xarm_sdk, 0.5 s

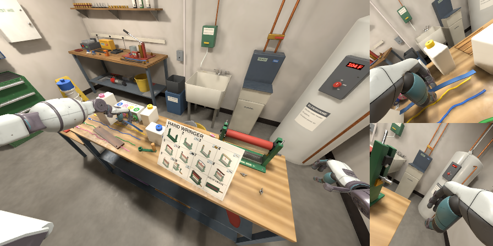R 513 -594 127, 32 -12 -94, 88 -33 34, 31, tips 22 32 154, 34 83 155, 9 84 154. L 743 551 89, 3 -3 -100, -94 34 -4, 9, tips 21 -43 152, 34 -72 154, 9 -72 154. Base. Camera 141 14 728, 71 12 -69, 16 -99 0
right.set_servo_cartesian([513.2, -593.7, 127.0, 159.9, -0.3, 69.3])
right.set_gripper_position(222)
right.move_thumb(21.5, 32.2, 153.6)
right.move_index(34.0, 83.4, 154.6)
right.move_middle(8.9, 83.8, 154.5)
left.set_servo_cartesian([743.1, 550.9, 89.3, -178.0, -1.0, -110.0])
left.set_gripper_position(62)
left.move_thumb(21.4, -42.9, 152.5)
left.move_index(33.6, -71.6, 154.2)
left.move_middle(8.7, -72.4, 153.9)
base.move(0.0, 0.0, 0.0)

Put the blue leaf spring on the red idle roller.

right.set_servo_cartesian([512.4, -593.9, 125.9, 160.0, -0.3, 69.3])
right.set_gripper_position(224)
right.move_thumb(21.3, 31.6, 153.3)
right.move_index(34.1, 83.6, 154.7)
right.move_middle(8.9, 83.9, 154.5)
left.set_servo_cartesian([744.6, 493.8, 190.2, -177.9, -3.3, -109.5])
left.set_gripper_position(0)
left.move_thumb(22.5, -52.4, 149.7)
left.move_index(32.5, -67.2, 152.9)
left.move_middle(8.2, -68.3, 152.1)
base.move(0.0, 0.1, 0.0)
